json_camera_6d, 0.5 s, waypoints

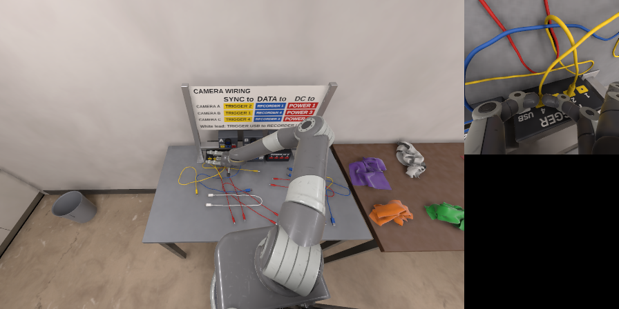R -46 47 1160, -28 13 95, -94 -24 -24, 4, tips 0 -16 159, 30 123 158, 0 10 161, -30 127 155. Base. Camera 989, 0 -62 -79
{"arm": {"position": [-0.046, 0.047, 1.160], "rotation": [-0.200, 0.961, -0.189, -0.940, -0.243, -0.240], "gripper": 0.004, "thumb": [0.000, -0.016, 0.159], "index": [0.030, 0.123, 0.158], "middle": [0.000, 0.010, 0.161], "ring": [-0.030, 0.127, 0.155]}, "base": [0.000, 0.000, 0.000]}

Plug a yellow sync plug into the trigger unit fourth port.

{"arm": {"position": [-0.043, 0.057, 1.143], "rotation": [-0.201, 0.962, -0.186, -0.940, -0.243, -0.239], "gripper": 0.019, "thumb": [0.000, -0.026, 0.159], "index": [0.030, 0.124, 0.158], "middle": [0.000, 0.022, 0.161], "ring": [-0.030, 0.126, 0.156]}, "base": [0.000, 0.000, 0.000]}
